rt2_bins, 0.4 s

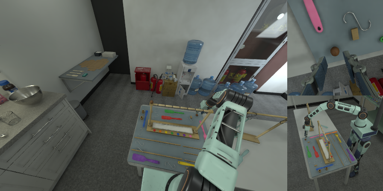R 676 -294 841, 26 0 -97, 0 100 0, 38. Base. Camera 2 150 1599, 73 13 -67, 17 -98 0

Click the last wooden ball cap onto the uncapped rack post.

0 130 129 106 128 131 114 185 128 128 128
